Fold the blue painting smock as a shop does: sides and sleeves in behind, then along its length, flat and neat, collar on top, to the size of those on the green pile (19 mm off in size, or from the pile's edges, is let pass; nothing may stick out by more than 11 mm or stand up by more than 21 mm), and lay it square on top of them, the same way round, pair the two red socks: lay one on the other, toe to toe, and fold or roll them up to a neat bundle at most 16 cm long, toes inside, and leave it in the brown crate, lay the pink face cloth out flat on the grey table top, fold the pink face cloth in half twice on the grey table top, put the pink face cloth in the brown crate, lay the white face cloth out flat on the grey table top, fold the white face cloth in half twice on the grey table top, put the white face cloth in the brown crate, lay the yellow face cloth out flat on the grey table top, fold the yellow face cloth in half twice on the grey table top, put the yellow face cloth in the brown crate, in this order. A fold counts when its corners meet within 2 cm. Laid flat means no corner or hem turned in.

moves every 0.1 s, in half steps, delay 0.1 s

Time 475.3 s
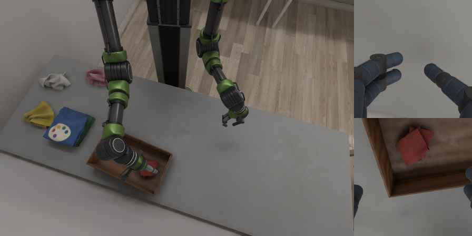C570 R460696263500600500412500547126t500428645i512571647m488571647e436653356 L573714317495598483599503488026t500522646i512479647m488479647e539673412

R498450502e500448498 L500452502e500450498
R498456502e500448498 L500456502e500450498
R498466502e500456500 L500468502e500456500
R499482504
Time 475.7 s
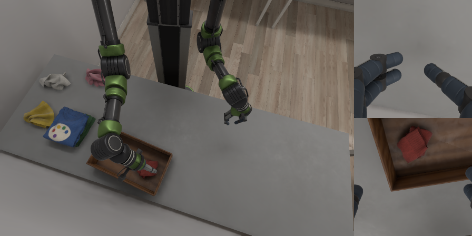C570 R460687263500600500412500547126t500428645i512571647m488571647e436644356 L573706317495598483599503488026t500522646i512479647m488479647e539664412

hold
hold
hold
hold
B499497498
